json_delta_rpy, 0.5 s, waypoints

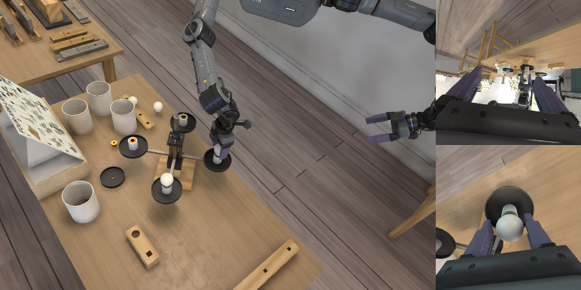R 547 -10 217, 0 -1 -100, 71 70 0, 59. L 312 499 349, 7 -78 -62, 100 9 0, 94. Base. Camera 1275 129 1145, -62 -13 -77, -34 93 12

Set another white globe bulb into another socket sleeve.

{"right": {"position": {"x": 14.3, "y": 3.0, "z": 27.3}, "rotation": {"roll": 1.1, "pitch": -2.5, "yaw": 3.1}, "grip": 0.72}, "left": {"position": {"x": 0.2, "y": -0.2, "z": 0.0}}, "base": {"forward": 0.1, "left": 0.2, "turn_left": 0.0}}
